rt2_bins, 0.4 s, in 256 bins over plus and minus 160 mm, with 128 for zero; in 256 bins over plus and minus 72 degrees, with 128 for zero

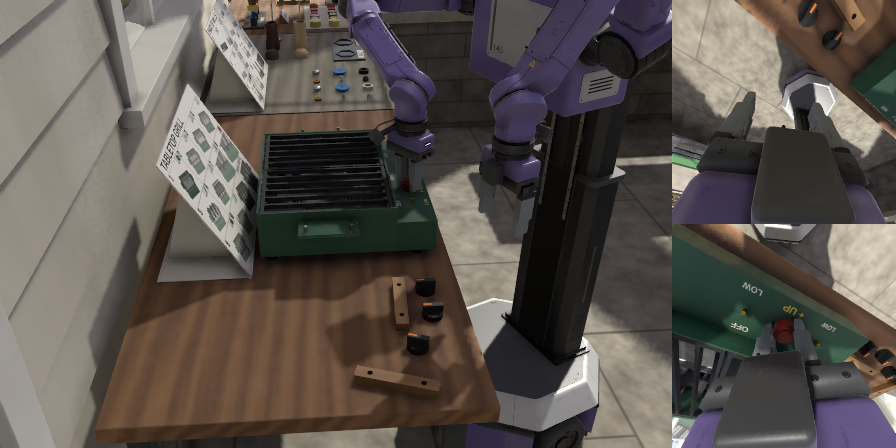R 398 13 108, 0 0 -100, -26 97 0, 29. L 405 332 197, 0 0 -100, 4 -100 0, 77. Base. Camera 1094 1099 814, -36 -76 -53, -90 44 -2

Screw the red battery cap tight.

0 128 128 127 128 128 61 199 128 128 128 128 128 128 46 128 128 128
